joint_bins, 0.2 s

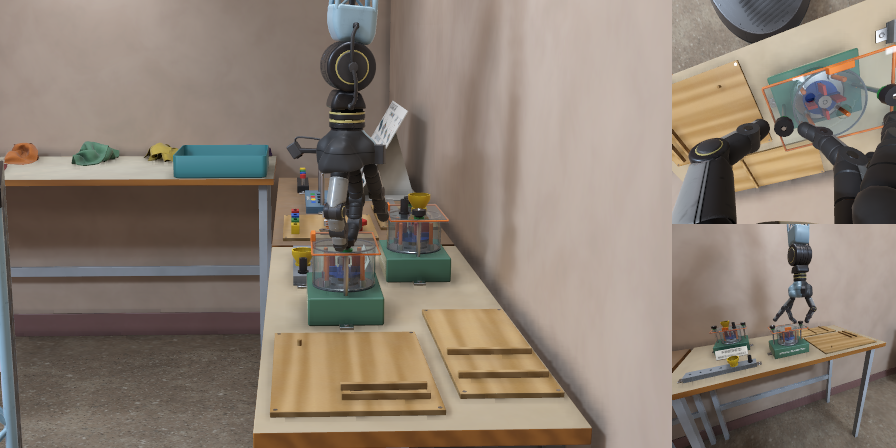R joints 20 67 -1 117 -12 -5 -62, 511 -171 151, 0 0 -100, 60 80 0, 37, tips 0 -32 176, 30 124 157, 0 29 178, -30 123 159. Torso joints 907. Camera 5 -1648 484, 31 93 -20, 95 -31 0

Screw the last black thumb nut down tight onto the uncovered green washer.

125 128 125 128 96 127 100 63 128 128 128 128 128 128 128 128 128 128 128 128 128
